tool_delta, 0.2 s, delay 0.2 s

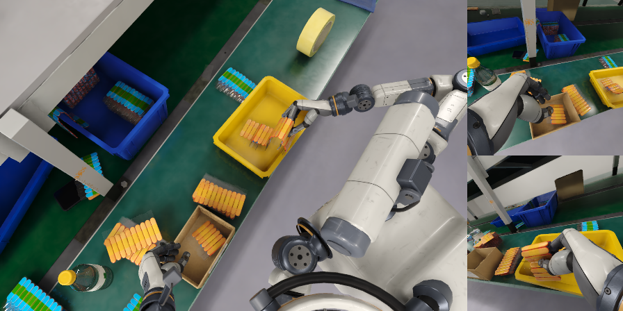R 156 870 406, -57 53 -62, -77 -10 63, 0, tips 15 40 124, 22 51 126, 4 54 125, -12 43 120, -27 49 109. L -128 771 55, 45 79 42, 83 -19 -53, 13, tips 15 -32 125, 21 -61 125, 4 -61 125, -13 -61 121, -27 -63 109. Camera 1796, -1 94 35, 100 1 0

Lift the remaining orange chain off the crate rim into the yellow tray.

R465522523505488505500t505527487i497479490m501491495r500500500l499500500 L500500500500500500499t500500500i501500500m499500499r500500500l500500500
